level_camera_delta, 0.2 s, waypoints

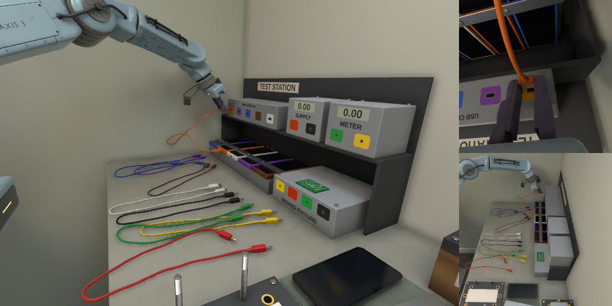R -30 89 883, 49 84 22, -44 2 90, 15. Base. Camera 275, 1 28 96, 100 -2 0

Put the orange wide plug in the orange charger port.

R504498499500500500485 B500500500
